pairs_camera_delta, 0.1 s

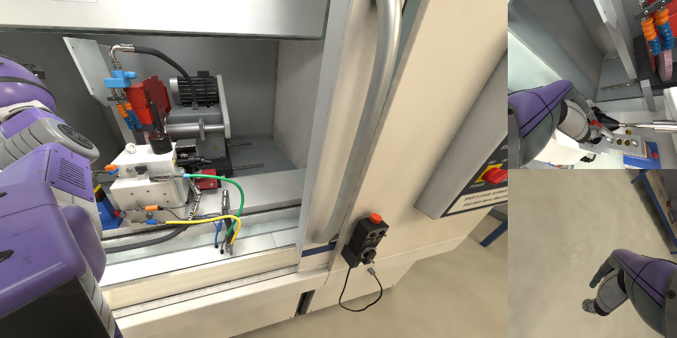R 330 838 196, -32 93 15, 90 25 34, 13, tips 14 27 125, 15 67 125, 6 43 74, -10 40 66. L -624 -107 502, -1 85 53, 70 38 -60, 2, tips 15 -34 124, 16 -58 126, 7 -45 63, -10 -43 56. Base. Head 37 31. Camera 1457, 0 -85 -52

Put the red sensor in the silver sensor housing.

R: position x=+0 y=+0 z=+0 grip=-1 thumb thumb_x=+0 thumb_y=+1 thumb_z=+0 index index_x=+0 index_y=-1 index_z=-1 middle middle_x=+0 middle_y=+0 middle_z=+0 ring ring_x=+0 ring_y=+0 ring_z=+0 | L: position x=+1 y=+0 z=-1 grip=-2 thumb thumb_x=+1 thumb_y=-10 thumb_z=-3 index index_x=+2 index_y=+11 index_z=-4 middle middle_x=+0 middle_y=+0 middle_z=+0 ring ring_x=+0 ring_y=+1 ring_z=+1 | base forward=+0 left=+0 turn_left=+0.0
